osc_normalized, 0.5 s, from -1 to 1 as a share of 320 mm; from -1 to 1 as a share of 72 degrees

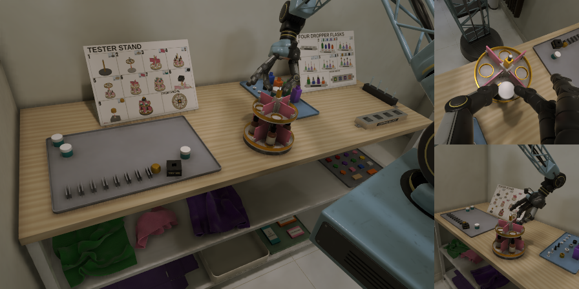R 691 -245 206, -37 44 -82, 65 75 12, 29, tips 0 -28 175, 30 97 176, 0 25 177, -30 103 173. Camera 40 601 684, 60 -53 -60, -60 -79 10

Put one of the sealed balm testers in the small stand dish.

[-0.006, 0.005, -0.059, -0.007, 0.027, 0.000, 0.81, 0.000, 0.000, 0.000, 0.000, 0.000, 0.000, 0.000, 0.000, 0.000, 0.000, 0.000, 0.000]
